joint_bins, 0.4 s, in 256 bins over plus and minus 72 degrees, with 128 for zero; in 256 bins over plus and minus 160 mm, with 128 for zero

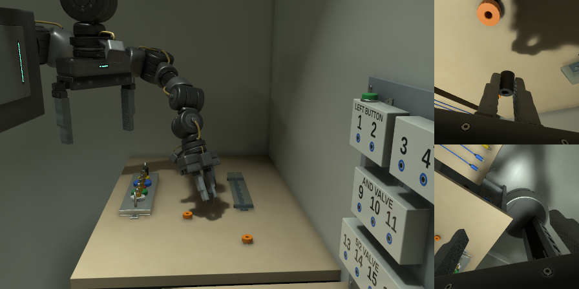R joints 131 33 -113 128 -70 28 -141, 419 -222 356, 0 0 -100, -59 -80 0, 110. L joints 77 38 -102 99 -44 -18 95, 573 176 77, 32 -34 -89, 73 68 1, 18. Torso joints 835. Base. Camera 654 -881 517, -5 96 -27, 100 6 0

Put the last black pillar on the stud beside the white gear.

128 128 128 128 128 128 128 255 129 144 125 155 128 129 111 0 128 128 128 128
